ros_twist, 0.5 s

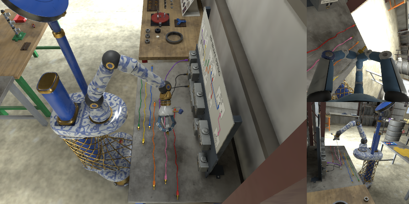R 504 -190 263, 5 -76 -64, -83 -39 39, 6, tips 0 -13 134, 6 3 127, -9 10 134. Base. Camera 475 -745 1305, -4 59 -81, 100 3 -3

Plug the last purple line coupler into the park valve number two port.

twist: {linear: {x: -0.011, y: -0.058, z: -0.104}, angular: {x: 0.07, y: 0.02, z: -0.04}}
gripper: {position: 0.000}
thumb: {thumb_x: 0.000, thumb_y: 0.000, thumb_z: 0.000}
index: {index_x: 0.000, index_y: 0.000, index_z: 0.000}
middle: {middle_x: 0.000, middle_y: 0.000, middle_z: 0.000}
cmd_vel: {linear: {x: 0.000, y: 0.000}, angular: {z: 0.000}}
